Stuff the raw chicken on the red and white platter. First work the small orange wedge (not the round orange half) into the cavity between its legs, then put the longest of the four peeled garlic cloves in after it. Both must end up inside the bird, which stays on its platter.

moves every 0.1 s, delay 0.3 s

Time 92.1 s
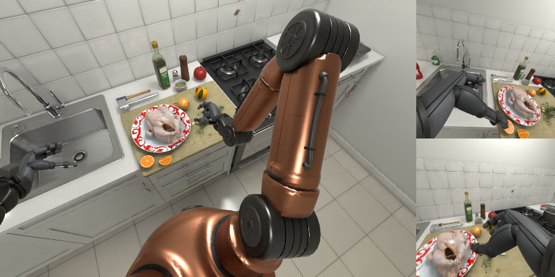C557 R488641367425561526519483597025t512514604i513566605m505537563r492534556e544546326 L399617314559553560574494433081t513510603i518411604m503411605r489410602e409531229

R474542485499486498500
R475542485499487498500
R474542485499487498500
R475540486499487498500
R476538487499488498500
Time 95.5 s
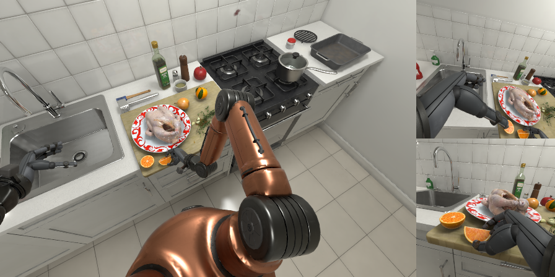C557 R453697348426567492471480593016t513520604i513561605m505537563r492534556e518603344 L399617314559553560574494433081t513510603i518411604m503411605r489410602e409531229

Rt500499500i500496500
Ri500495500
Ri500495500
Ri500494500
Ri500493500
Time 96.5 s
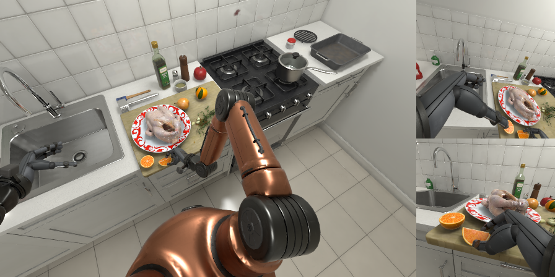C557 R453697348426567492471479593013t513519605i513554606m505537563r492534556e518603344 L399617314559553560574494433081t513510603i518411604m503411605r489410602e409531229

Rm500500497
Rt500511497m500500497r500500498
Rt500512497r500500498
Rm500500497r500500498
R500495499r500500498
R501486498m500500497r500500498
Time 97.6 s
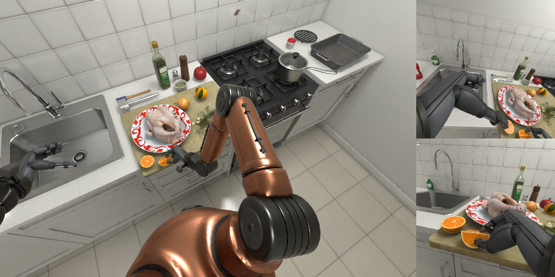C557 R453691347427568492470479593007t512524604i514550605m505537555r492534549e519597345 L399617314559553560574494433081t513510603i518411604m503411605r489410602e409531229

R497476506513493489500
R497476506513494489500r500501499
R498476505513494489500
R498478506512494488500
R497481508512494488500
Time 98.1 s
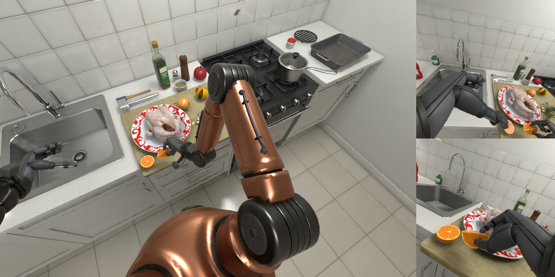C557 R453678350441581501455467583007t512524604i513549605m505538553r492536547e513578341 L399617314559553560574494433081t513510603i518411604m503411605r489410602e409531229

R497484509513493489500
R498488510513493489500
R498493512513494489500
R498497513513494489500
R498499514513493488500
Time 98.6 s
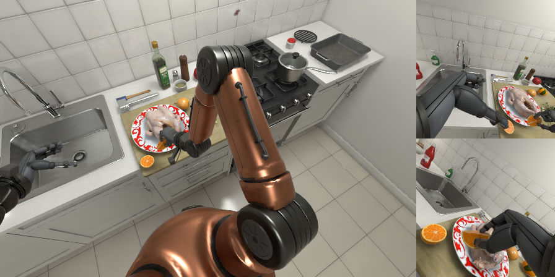C556 R452667355459590515437460567007t512524604i513549605m505538553r492536547e507563334 L399617314559553560574494433081t513510603i518411604m503411605r489410602e409531229

R498500515513493488500
R498500515513494489500
R498500514513494489500
R498500514513494489500
R498501514513494489500
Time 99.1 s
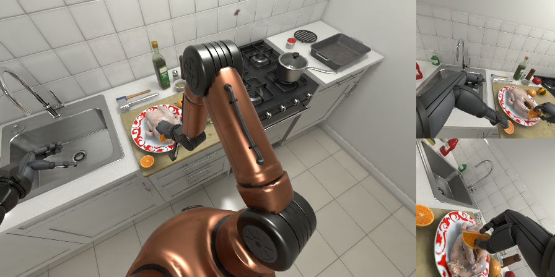C557 R452665363476591534421461548007t512524604i514549605m505538553r492536547e500559329 L399617314559553560574494433081t513510603i518411604m503411605r489410602e409531229

R499501515513494489500
R499501515513494489500
R498500514512493489500
R499501513512494489500
R499500511510495491500
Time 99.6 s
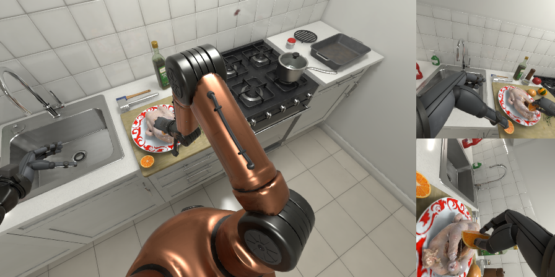C557 R451666372489584554409470529007t512524604i514549605m505538553r492536547e493560325 L399617314559553560574494433081t513510603i518411604m503411605r489410602e409531229

R499500508507497494500
R500500505505498496500
hold
hold
hold
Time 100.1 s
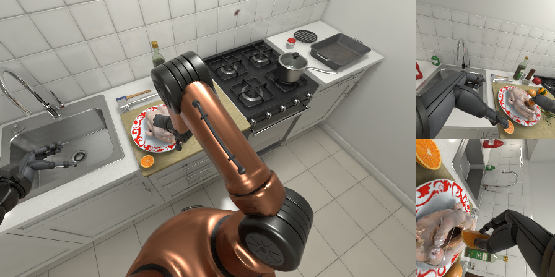C557 R451666379497573568403482514007t512524604i514549605m505538553r492536547e486563323 L399617314559553560574494433081t513510603i518411604m503411605r489410602e409531229

R498502500501503502500
R497506502502506504500
R496508503504508505500
R496509504504509505500
R497510502503507503500
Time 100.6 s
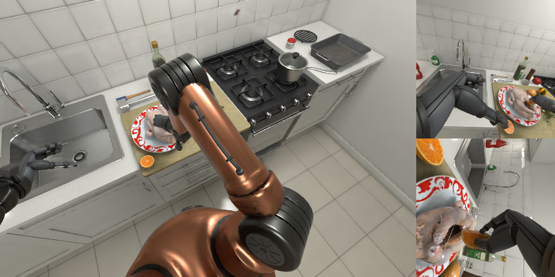C557 R451666380498571570403483515007t512524604i514549605m505538553r492536547e485564322 L399617314559553560574494433081t513510603i518411604m503411605r489410602e409531229

R499511501502504502500
R499511500
R500511500
R500510500
R500511500
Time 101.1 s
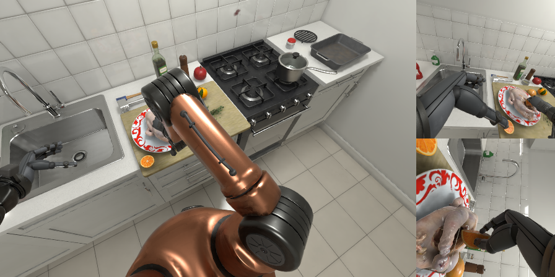C557 R449671381502567574406475525007t512524604i514549605m505538553r492536547e480572322 L399617314559553560574494433081t513510603i518411604m503411605r489410602e409531229

R501511500
R502511501500501500500
R501509504
L500500502
hold
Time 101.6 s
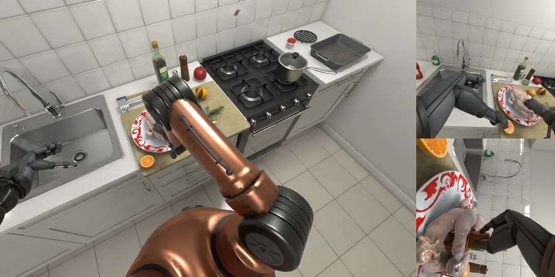C556 R449677381502567575407474526006t511524604i514548605m505538553r492536547e478577324 L399617314559553560574494433081t513510603i518411604m503411605r489410602e409531230

R501502503i501493498
Rt502511497
Ri501494498
R500501503t501501501i499505502m500500502r500499502
R500500503t500481502i498526503m500498504r500499504
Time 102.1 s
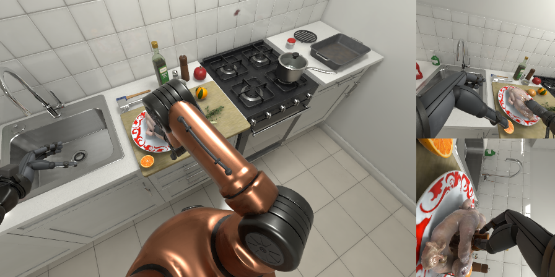C556 R449678381503567575407474527007t512523604i514546604m505538553r492536547e478579324 L399616314559553560574494433081t513510603i518411604m503411605r489410602e409531230

R501499503t501469500i498540500m500499507r500498508
R500497502t501467497i499536498m500499504
R500489500499501503500t501479496i501521496m500500505e501491498
R501482499497502506500t501487496m500500504r500500502
R501477500497502508500t501494498
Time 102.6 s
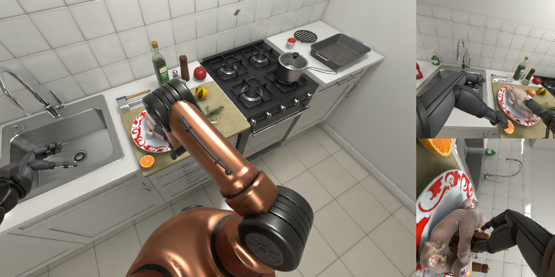C557 R449678381503567575407474527031t512509607i512568608m505536557r492535550e478579323 L399617314559553560574494433081t513510603i518411604m503411605r489410602e409531229

R502477501496503510500t500499500
R500482504494504513500t500502501
R499489506494505515500
R499492507494505516500
R499493508493505516500
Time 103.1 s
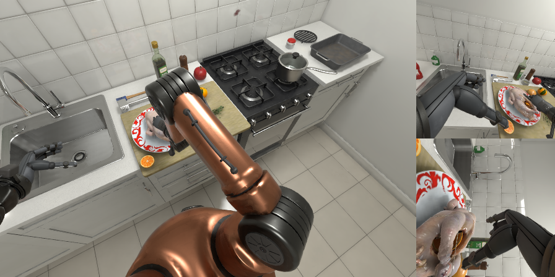C556 R449670382498570572411466530062t513487602i513586605m505536562r492534555e482571324 L399617314559553560574494433081t513510603i518411604m503411605r489410602e409531229

R500494508493505516500
R500494507494505516500
R499493507494505516500
R499494507493505516500
R500494506493505516500
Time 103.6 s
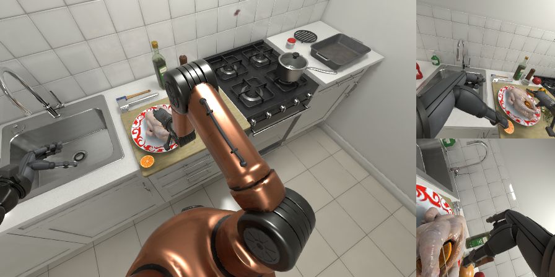C557 R448665385484575564427448544060t513489603i513587605m505536562r492534555e491570329 L399617314559553560574494433081t513510603i518411604m503411605r489410602e409531229

R500495506494505514500
R499496504496504511500
R500498503497502507500
R500498501
R500499500500500501500
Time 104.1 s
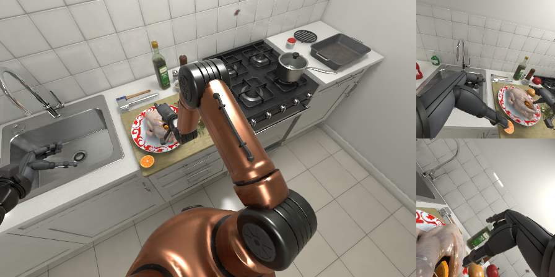C557 R447662388466575556452435558060t513489603i513587605m505536562r492534555e497572334 L399617314559553560574494433081t513510603i518411604m503411605r489410602e409531229

hold
hold
hold
R500509501
R500519502
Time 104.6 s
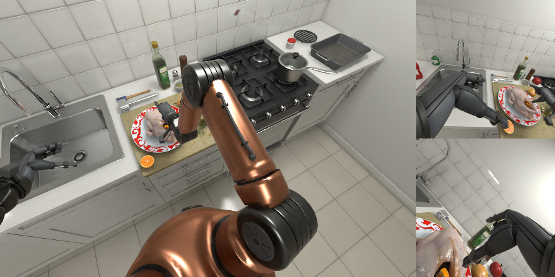C557 R447661389462574555457433561060t513489603i513587605m505536562r492534555e499573335 L399617314559553560574494433081t513510603i518411604m503411605r489410602e409531229

R500523502500499500500
R499523502
R500519503
R500515504
R499513504
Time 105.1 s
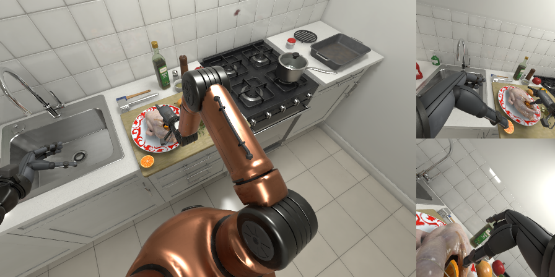C557 R446668390461574555457433561060t513489603i513587605m505536562r492534555e498579336 L399617314559553560574494433081t513510603i518411604m503411605r489410602e409531229

R498513505
R498514506t498495498
R497514506500500500500t498492497
R496509507502500501500t498494498
R496506507504500503500t497494498
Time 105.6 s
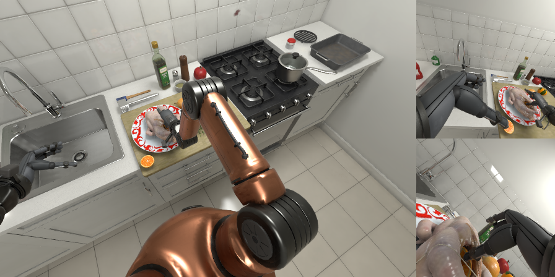C556 R445675392461574555457433560053t514496605i513587605m505536562r492534555e497587338 L399617314559553560574494433081t513510603i518411604m503411605r489410602e409531230

R496504506505500503500
R498504504504500503500
R501500501501500501500t495494497
R504496497498500498500t494495497
R505497494497500497500t493494497
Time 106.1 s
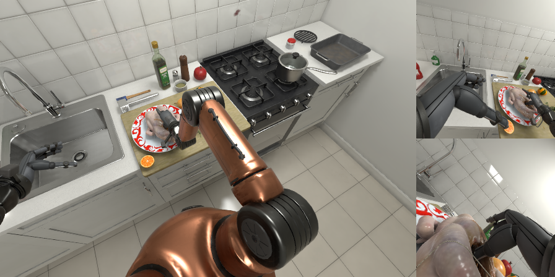C556 R443680396459571558459429557058t516491604i513587604m505536562r492534555e496595338 L399617314559553560574494433081t513510603i518411604m503411605r489410602e409531230

R503502494496500497500
R500505498t496497499
R498505502502500501500t498500500
R498504504505500503500t500502500
R499502506508500505500t500503501
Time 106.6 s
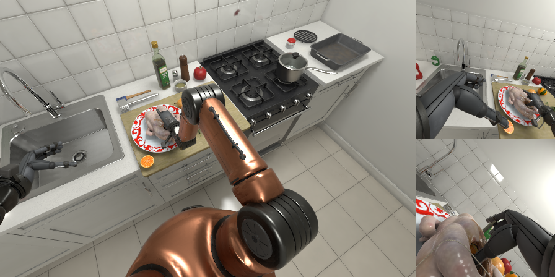C557 R444680394461573555458432560063t511487602i513587604m505536562r492534555e496592337 L399617314559553560574494433081t513510603i518411604m503411605r489410602e409531229

R499500507510500507500
R500500506509500507500t498502501
R500499505508500505500t497503500
R500496504506500503500t495503500
R502493500501500500500
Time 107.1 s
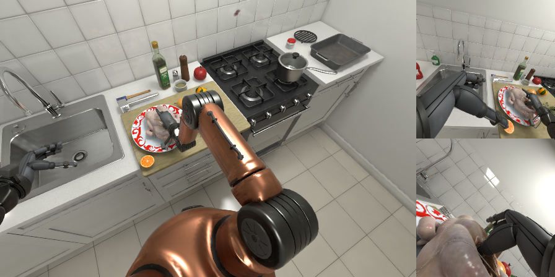C556 R442680396456565562463424553061t515489603i513587604m505536562r492534555e495599338 L399617314559553560574494433081t513510603i518411604m503411605r489410602e409531230

R505490496497500497500t493503500
R508486492495500495500t492503500
R510482488494499495500t499499500
R511477488493499495500t502498500
R511474489493500495500t503498500
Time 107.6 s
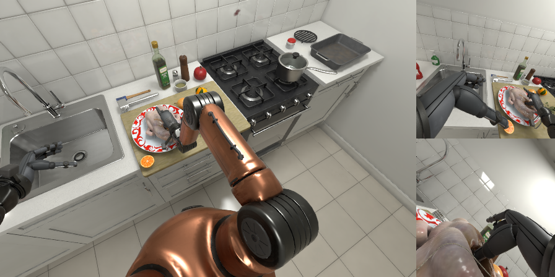C557 R443677395454562564465421551058t512491603i513587604m505536562r492534555e496598338 L399617314559553560574494433081t513510603i518411604m503411605r489410602e409531229

R509478491494500496500
R506485494496500497500
R503491497
hold
hold
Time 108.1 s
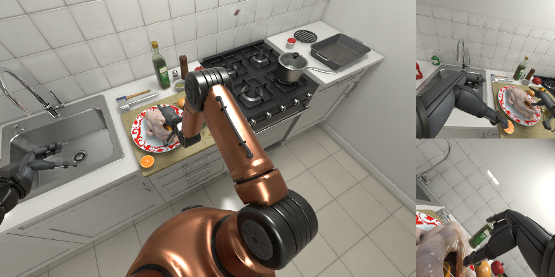C556 R449666389460573556458432559060t512490603i513587604m505536562r492534555e500578337 L399617314559553560574494433081t513510603i518411604m503411605r489410602e409531229

hold
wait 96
R500501500
R499507503499500499500
R498514507498499499500
R496520508496499498500
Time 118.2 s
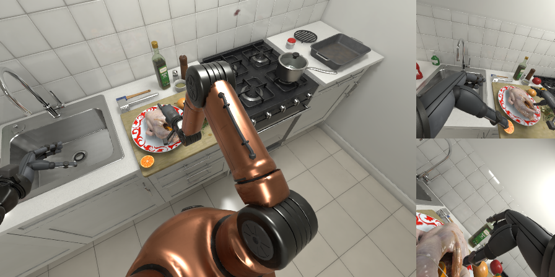C557 R450664388461574554457433560060t513490603i513587604m505536562r492534555e500575336 L399617314559553560574494433081t513510603i518411604m503411605r489410602e409531229

R495522508495500496500
R495519507496500496500
R496514505497500497500
R498510502
R500507501499500500500
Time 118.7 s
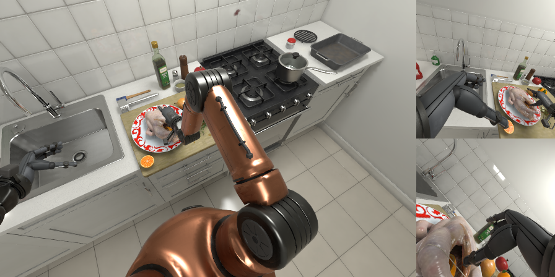C557 R448672391463578550454438564060t513490603i513587604m505536562r492534555e499581337 L399617314559554560574494433081t513510603i518411604m503411605r489410602e409531229

R500504502501500501500
R498502502503500502500
R497501503504500503500t500499500
R497500503505500504500
R497500504506500505500
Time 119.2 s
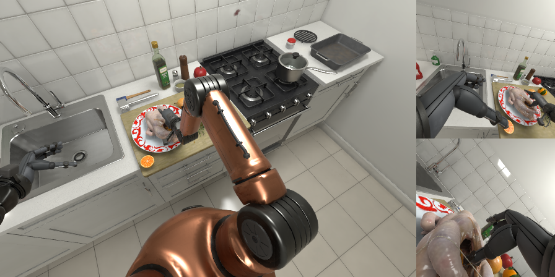C557 R447678393465580548453440565059t513490603i513587604m505536562r492534555e498585338 L399617314559553560574494433081t513510603i518411604m503411605r489410602e409531229

R496502504506500505500
R496502503505500504500t501502500
R497501502504500503500
R498499501t501503500
R499497500500500500500
